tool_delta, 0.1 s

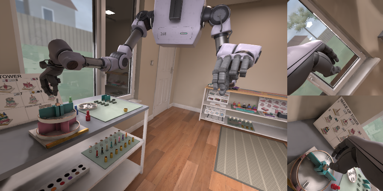R -429 177 627, 10 99 13, -93 5 35, 18, tips 15 30 124, 22 64 125, 5 64 125, -11 40 66, -27 38 60. L 221 53 366, -32 82 -47, 69 54 48, 15, tips 15 -32 125, 22 -62 125, 5 -62 126, -11 -40 66, -27 -38 59. Base. Camera 390, 2 24 97, 100 -8 0

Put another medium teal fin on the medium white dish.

R477504508510488487499t500500500i500501500m500500500r500500500l500500500 L500500500500500500500t500500500i501499500m500500500r500499500l500500500 B500500500
